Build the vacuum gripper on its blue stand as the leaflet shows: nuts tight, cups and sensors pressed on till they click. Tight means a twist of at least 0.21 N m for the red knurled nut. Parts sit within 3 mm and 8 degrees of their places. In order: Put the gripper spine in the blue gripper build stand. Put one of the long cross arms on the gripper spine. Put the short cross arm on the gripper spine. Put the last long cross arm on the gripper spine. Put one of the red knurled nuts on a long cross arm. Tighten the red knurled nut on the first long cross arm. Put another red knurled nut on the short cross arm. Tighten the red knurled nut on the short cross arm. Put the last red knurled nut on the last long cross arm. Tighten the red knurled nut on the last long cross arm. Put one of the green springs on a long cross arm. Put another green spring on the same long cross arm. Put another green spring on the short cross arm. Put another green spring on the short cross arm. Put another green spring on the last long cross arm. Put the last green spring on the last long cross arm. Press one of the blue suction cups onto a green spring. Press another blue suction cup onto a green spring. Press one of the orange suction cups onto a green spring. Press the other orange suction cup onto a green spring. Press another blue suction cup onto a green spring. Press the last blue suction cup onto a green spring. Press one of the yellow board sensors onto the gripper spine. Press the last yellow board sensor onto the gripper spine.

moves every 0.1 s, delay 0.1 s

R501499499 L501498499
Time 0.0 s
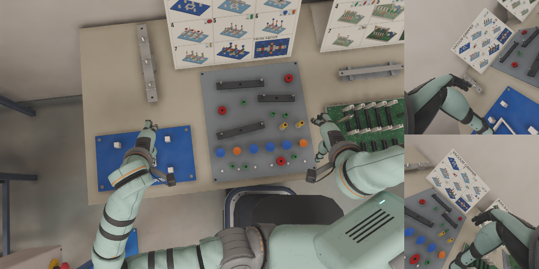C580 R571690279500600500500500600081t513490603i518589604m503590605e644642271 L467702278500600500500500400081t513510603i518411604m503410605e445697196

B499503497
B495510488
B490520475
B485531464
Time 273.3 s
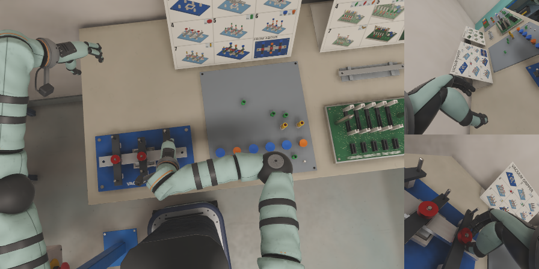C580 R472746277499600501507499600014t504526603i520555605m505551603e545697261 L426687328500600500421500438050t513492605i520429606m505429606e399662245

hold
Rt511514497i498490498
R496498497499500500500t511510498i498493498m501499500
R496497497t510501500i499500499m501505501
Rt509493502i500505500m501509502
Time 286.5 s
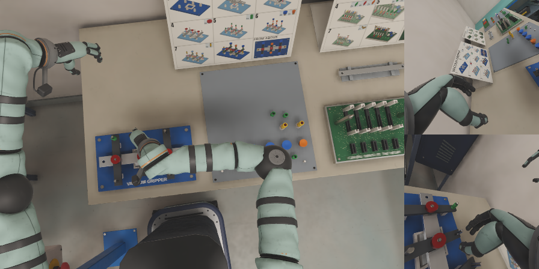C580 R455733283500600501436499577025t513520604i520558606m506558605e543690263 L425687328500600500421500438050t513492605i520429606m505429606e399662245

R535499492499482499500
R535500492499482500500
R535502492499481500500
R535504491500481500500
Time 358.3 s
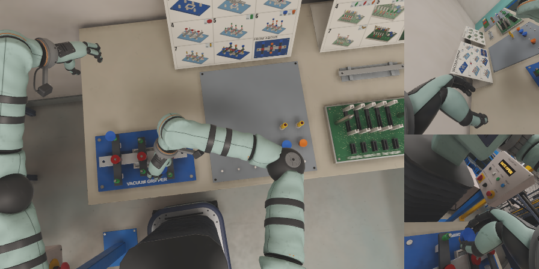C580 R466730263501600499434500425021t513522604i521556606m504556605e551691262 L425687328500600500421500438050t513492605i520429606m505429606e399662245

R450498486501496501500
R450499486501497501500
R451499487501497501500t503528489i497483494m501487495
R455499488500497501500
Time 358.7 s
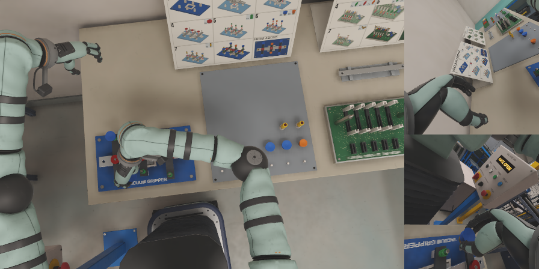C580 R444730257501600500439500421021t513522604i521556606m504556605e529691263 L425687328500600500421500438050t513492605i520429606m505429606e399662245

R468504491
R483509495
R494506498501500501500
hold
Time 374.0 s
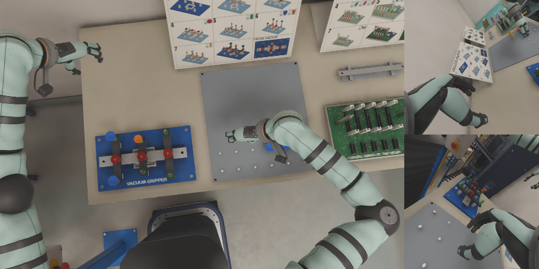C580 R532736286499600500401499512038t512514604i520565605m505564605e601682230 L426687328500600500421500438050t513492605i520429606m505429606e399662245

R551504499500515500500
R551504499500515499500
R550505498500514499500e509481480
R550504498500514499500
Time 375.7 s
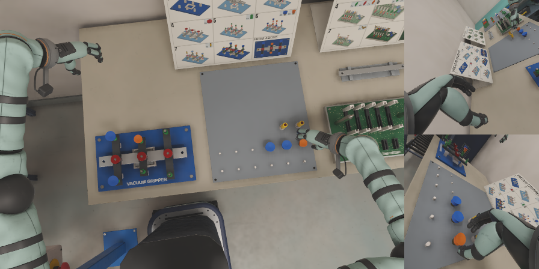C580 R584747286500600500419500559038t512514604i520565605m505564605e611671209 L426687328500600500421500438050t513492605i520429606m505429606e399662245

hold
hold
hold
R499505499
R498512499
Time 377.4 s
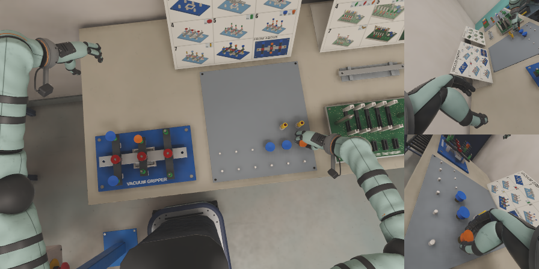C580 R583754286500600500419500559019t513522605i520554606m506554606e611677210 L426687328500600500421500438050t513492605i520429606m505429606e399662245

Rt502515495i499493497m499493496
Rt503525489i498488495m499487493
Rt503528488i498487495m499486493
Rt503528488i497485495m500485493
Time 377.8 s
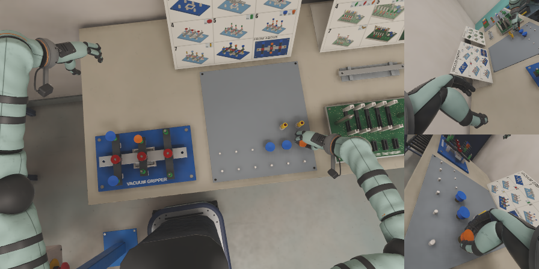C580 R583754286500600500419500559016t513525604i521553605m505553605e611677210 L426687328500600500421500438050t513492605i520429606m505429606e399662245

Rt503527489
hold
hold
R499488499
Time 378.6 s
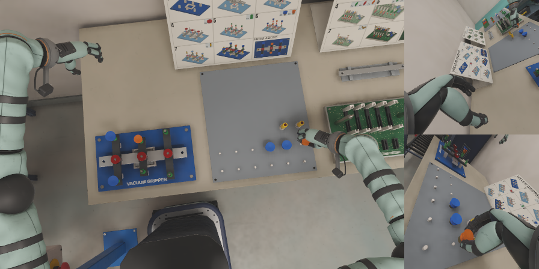C580 R582743286500600500419500558016t513524604i520553605m507553605e611671209 L426687328500600500421500438050t513492605i520429606m505429606e399662245

R460482491500486500500
R453490490500484500500
R451493490499483501500
R451494490500483501500
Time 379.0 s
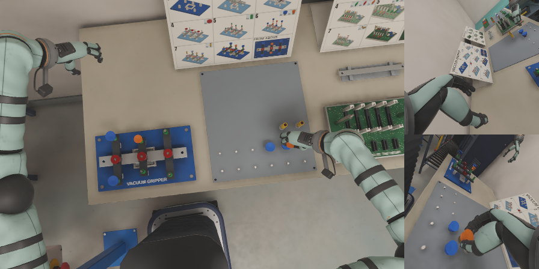C580 R565736283501600500408501540016t513524604i520553605m507553605e611666211 L426687328500600500421500438050t513492605i520429606m505429606e399662245

R450495489500483501500
R450495489500483500500
R450494489500483500500
R450494490500483501500
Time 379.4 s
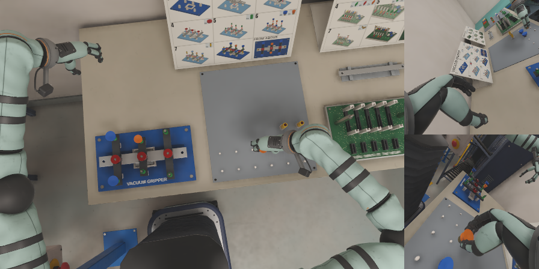C580 R540734278501600500401501512016t513524604i520553605m507553605e607676221 L426687328500600500421500438050t513492605i520429606m505429606e399662245

R450494490500483501500
R451494489500484500500
R451495489500484500500
R450494489500483501500
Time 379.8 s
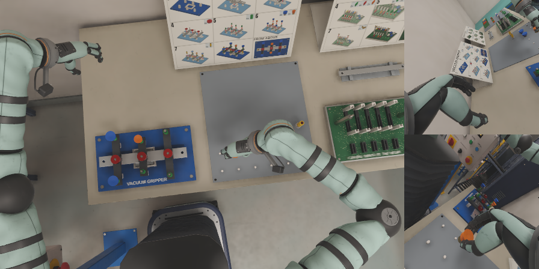C580 R521733275501600500401501489016t513524604i520553605m507553605e600683231 L426687328500600500421500438050t513492605i520429606m505429606e399662245

R450494490500483501500m498486494
R451494490500484500500
R451494489500484500500
R451495489500483501500
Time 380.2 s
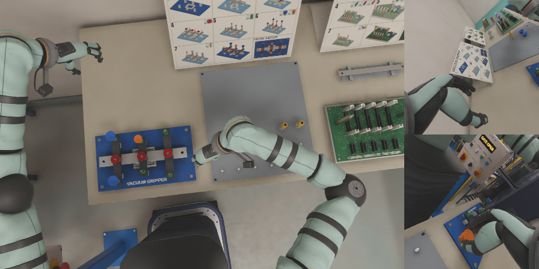C580 R496731270501600500408500461016t513524604i520553605m506553605e581690249 L426687328500600500421500438050t513492605i520429606m505429606e399662245

R451495489500483501500
R451495489500484500500
R451497490501484500500
R451498490501484501500
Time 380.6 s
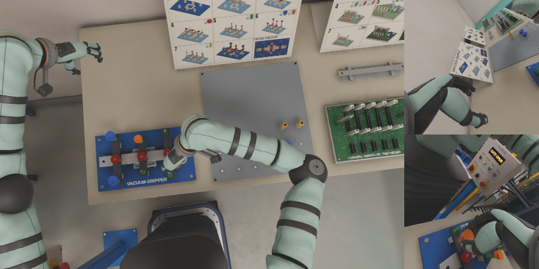C580 R477730266501600499420500440016t513524604i520553605m506553605e565691258 L426687328500600500421500438050t513492605i520429606m505429606e399662245

R453498489500484501500
R457499490500485501500
R464500492501488501500
R477504494501492501500
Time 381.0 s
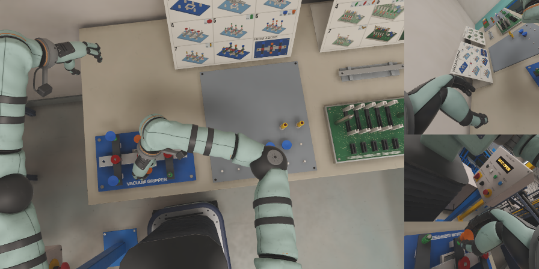C580 R456730262501600499436500423016t513524604i520553605m506553605e541691263 L425687328500600500421500438050t513492605i520429606m505429606e399662245

R489508497501496501500
R496505499
hold
hold
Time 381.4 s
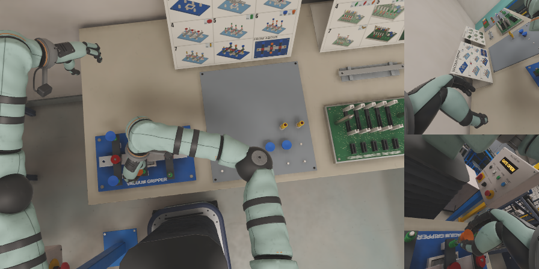C580 R451733262500600500441500419016t513524604i520553605m506552605e532692263 L425687328500600500421500438050t513492605i520429606m505429606e399662245

hold
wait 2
R502499499
hold
hold
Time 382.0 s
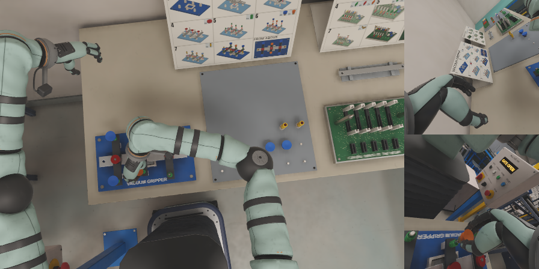C580 R451733262500600500441500419016t513524604i520553605m506552605e533692263 L425687328500600500421500438050t513492605i520429606m505429606e399662245

R501499499
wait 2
R501500500
R500503501
R500505500
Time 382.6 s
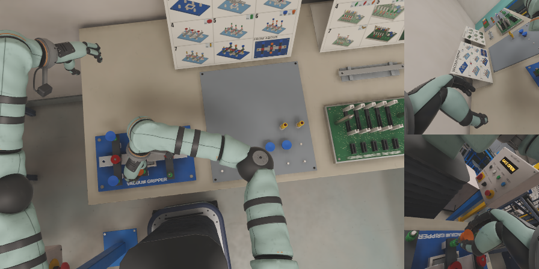C580 R451733262500600500441500419016t513524604i520553605m506552605e533693263 L425687328500600500421500438050t513492605i520429606m505429606e399662245

R501506499
R501505499500499500500
R500505499
R500506499500500500500
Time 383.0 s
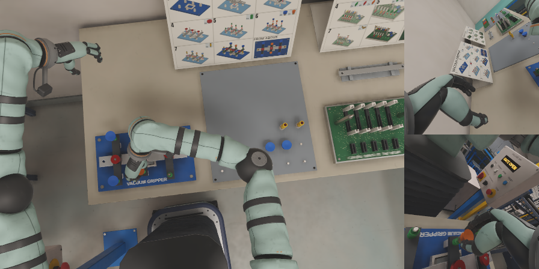C580 R451736262500600500441500419016t513524604i520553605m506553605e532694262 L425687328500600500421500438050t513492605i520429606m505429606e399662245

R501506499
R501506499
hold
Rt504528488m498487495
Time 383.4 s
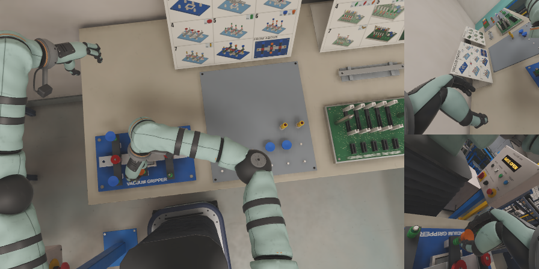C580 R451737262500600500441500419016t513524604i520552605m506552605e532695262 L425687328500600500421500438050t513492605i520429606m505429606e399662245

hold
Rt503522492i498489496m499491496
Rt501507498i500496499m501497499
R500503500t500499500i500501500m502501500
Rt500499500i500501500m501501500
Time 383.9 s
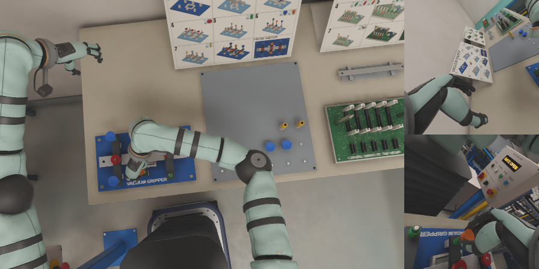C580 R451738262500600500441500419017t513523604i521553605m505552605e532695262 L425687328500600500421500438050t513492605i520429606m505429606e399662245

R501500499t500498500i500502500m501502500
Rt500498500i500502500m500503500
R501496498t500495500i500506500m500507500
R501496498t500490500i499511500m500512500
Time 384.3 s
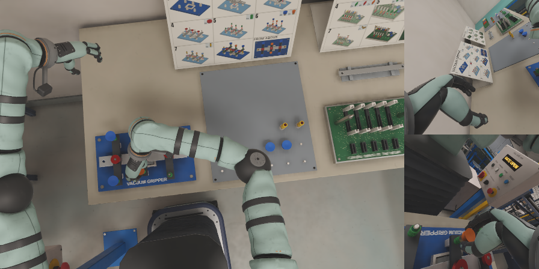C580 R451738262500600500441500419021t513522604i521555605m506555605e532696262 L425687328500600500421500438050t513492605i520429606m505429606e399662245

R501495499t500490500i499511500m500511500
R501488499
R504481500500501500500t500497500i500503500
R515479502500506500500
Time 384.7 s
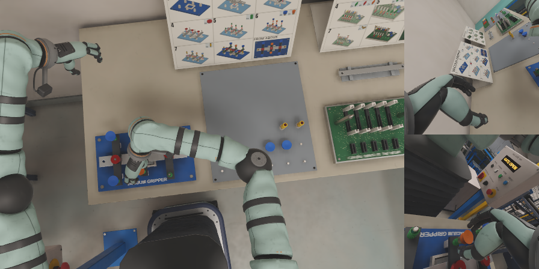C580 R451734262500600500441500419043t512511604i520567605m506567605e533693263 L425687328500600500421500438050t513492605i520429606m505429606e399662245

R529482505500510500500
R540490507499513500500
R547498508499516500500
R550503509500518499500
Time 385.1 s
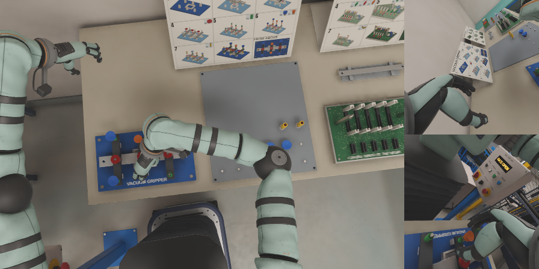C580 R462729264500600500430500428044t512511604i520567605m506567605e546691263 L425687328500600500421500438050t513492605i520429606m505429606e399662245

R550506509500518499500
R549507509499517500500
R548507509499517500500
R548508509500517499500
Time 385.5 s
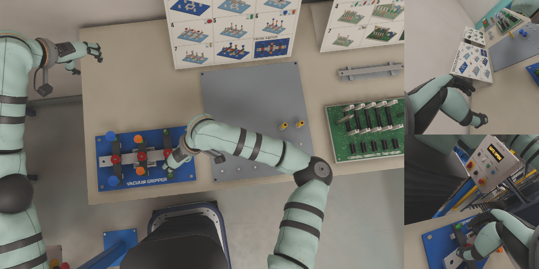C580 R485731269500600500413500450044t512511604i520567605m506567605e570692255 L426687328500600500421500438050t513492605i520429606m505429606e399662245

R548508509500517499500
R548508508500517500500
R548508509500517500500
R548508509500517499500
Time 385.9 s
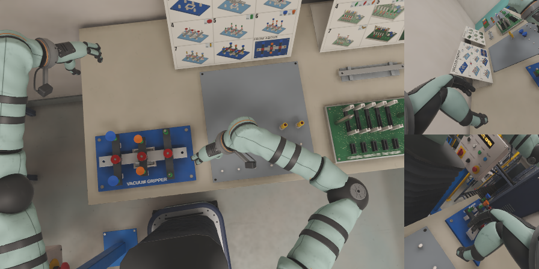C580 R506735273500600500403500475044t512511604i520567605m506567605e589690242 L426687328500600500421500438050t513492605i520429606m505429606e399662245

R548508509500518499500
R547507509500518500500
R548507509500517500500
R548507508500517499500
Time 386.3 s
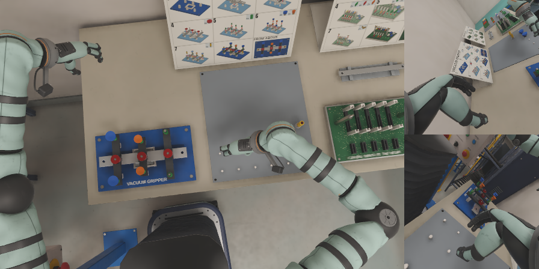C580 R531740278499600500400499506044t512511604i520567605m506567605e604683225 L426687328500600500421500438050t513492605i520429606m505429606e399662245

R546507508500517499500
R541507507500515500500
R535508506500513499500
R523509504500509499500
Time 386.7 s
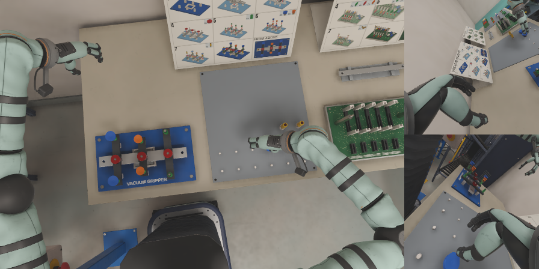C580 R551744282499600500405499530044t512511604i520567605m506567605e609678217 L426687328500600500421500438050t513492605i520429606m505429606e399662245

R512510502500504499500
R504506500500502499500
hold
hold
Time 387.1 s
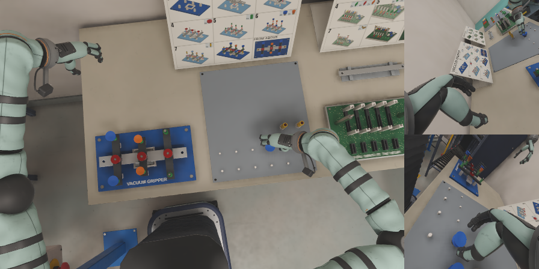C580 R556747283500600499407501536044t512511604i520567605m506567605e609679216 L426687328500600500421500438050t513492605i520429606m505429606e399662245

hold
hold
R498498499
hold
R498498498
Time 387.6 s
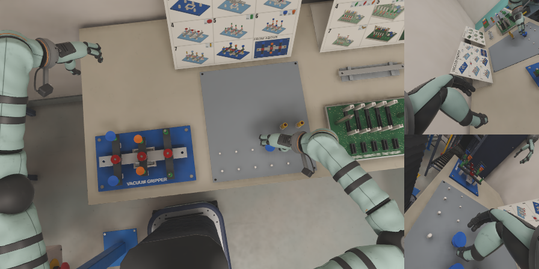C580 R556747283500600499407501536044t512511604i520567605m506567605e609679216 L426687328500600500421500438050t513492605i520429606m505429606e399662245

hold
hold
R500498499
R500502499
R499509499501500501500
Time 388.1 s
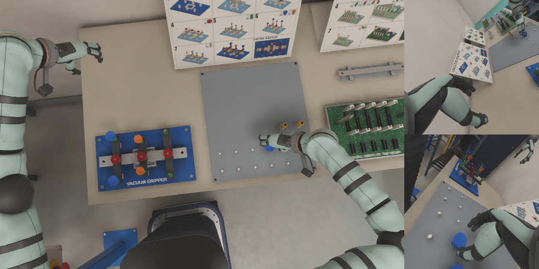C580 R556747283500600499407501536044t512511604i520567605m506567605e609679216 L426687328500600500421500438050t513492605i520429606m505429606e399662245

R499514499
R499515499
R500510499
R499503498
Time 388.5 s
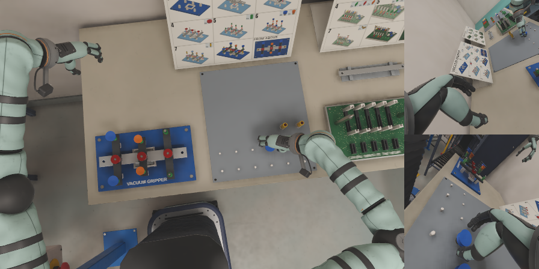C580 R556754283499600500407499536044t512511604i520567605m506567605e608684216 L426687328500600500421500438050t513492605i520429606m505429606e399662245

hold
R499498499
hold
Rt500507500i500494500m499495500
Rt500512500i500489500m499489500
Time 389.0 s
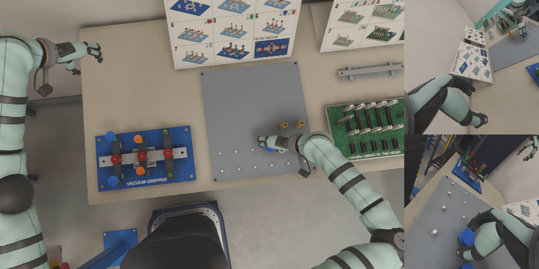C580 R556754283499600500407500536044t512511604i520567605m506567605e608684216 L426687328500600500421500438050t513492605i520429606m505429606e399662245

Rt500512500i500488500m500488500
Rt500511500i500487500m500488500
Rt500501500i500497500m500496500
Rt501510497i499495498m500497498
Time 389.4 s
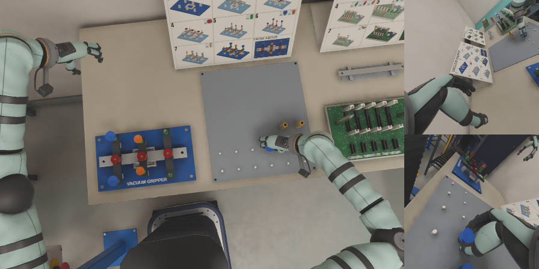C580 R556754283499600500407499536024t512519605i521556607m505556606e608684216 L426687328500600500421500438050t513492605i520429606m505429606e399662245

Rt503523492i498491496m500493496
Rt504530488i498487495m499489494
Rt503527490
Rt503528489i498483494m499486494
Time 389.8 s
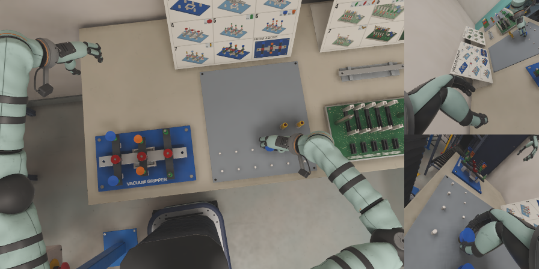C580 R556754283499600500407499536022t513522604i520557605m505557605e608684216 L426687328500600500421500438050t513492605i520429606m505429606e399662245

hold
hold
R499488499
R498477499500499500500
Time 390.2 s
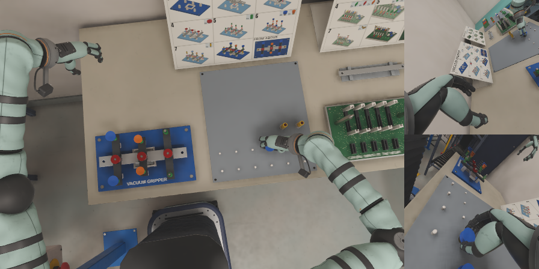C580 R556754283499600500407499536022t512522604i521556605m504556605e608684216 L426687328500600500421500438050t513492605i520429606m505429606e399662245

R488470500500495500500e499484508
R475468502500491500500e495491515
R461476504500487500500
R452485504500484500500
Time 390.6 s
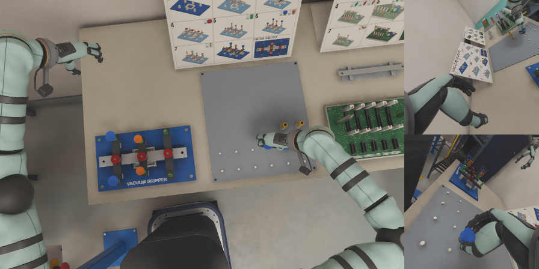C580 R548742284500600500404500527022t512522604i521556605m504556605e606680222 L426687328500600500421500438050t513492605i520429606m505429606e399662245

R449488505500483500500
R448489505500482500500
R448489505500482500500
R448489505500482500500
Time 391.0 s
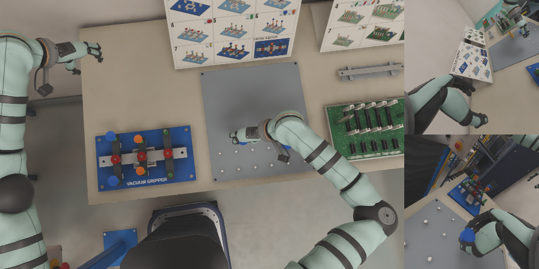C580 R525737287500600500400500500022t512522604i521556605m504556605e595687238 L426687328500600500421500438050t513492605i520429606m505429606e399662245

R448488505500483501500
R448488504501483501500
R448489504501482500500t505528489m500487495
R449489505501482500500
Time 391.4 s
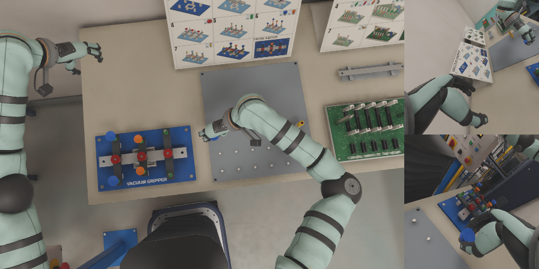C580 R505734289499600500403499476022t512522604i521556605m504556605e581690249 L426687328500600500421500438050t513492605i520429606m505429606e399662245

R449490505501483500500
R449492505501483500500
R454495504501484500500
R461498503501487500500
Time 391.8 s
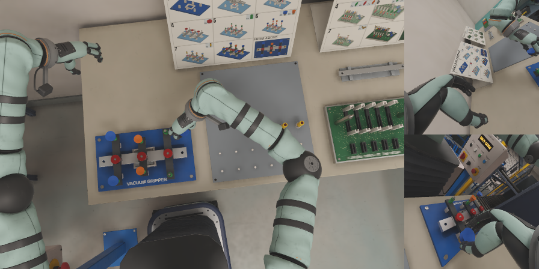C580 R482730293500600500413500450022t513522604i521556605m505556605e557689261 L425687328500600500421500438050t513492605i520429606m505429606e399662245

R473503502501491501500
R486508500501495501500
R495505499
hold
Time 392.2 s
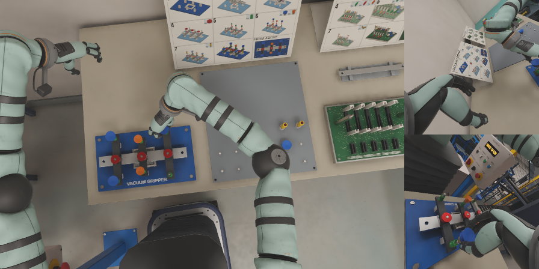C580 R469732294500600500422500437022t513522604i521556605m505556605e541689264 L425687328500600500421500438050t513492605i520429606m505429606e398662245

R501499499
hold
hold
hold
R502499499
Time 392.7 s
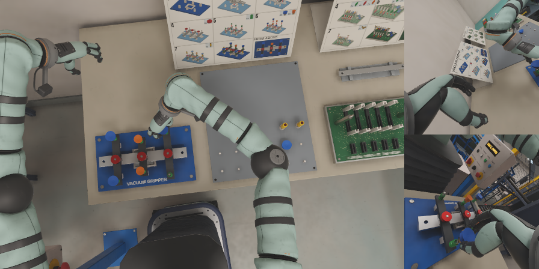C580 R469733294499600501422500437022t513522604i521556605m505556605e541689264 L425687328500600500421500438050t513492605i520429606m505429606e398662245

hold
hold
hold
R501501499
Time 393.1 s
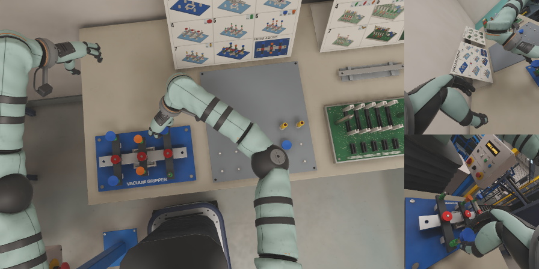C580 R469733294499600501422500437022t513522604i521556605m505556605e541690264 L425687328500600500421500438050t513492605i520429606m505429606e399662245

R500504500499500499500
R500505500
R500505499
R501506499
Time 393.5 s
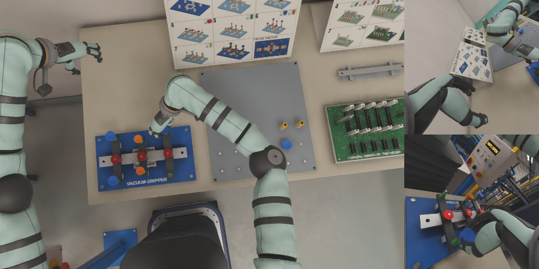C580 R469736294500600499422500437022t513522604i521556605m505556605e540691263 L425687328500600500421500438050t513492605i520429606m505429606e399662245

R501505498
R500505498i496483494
R500506499
R501506499
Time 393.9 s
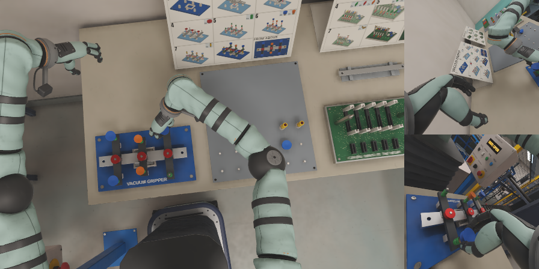C580 R469737294500600500422500437021t512521604i519556605m504555604e539692263 L425687328500600500421500438050t513492605i520429606m505429606e399662245

hold
Ri498484495m501488496
hold
Rt504522493i499488497m500491498
R501504498t501508498i500496499m499497499
R501503498t500499500i500501500m499500500
R501502499t500499500m499501500
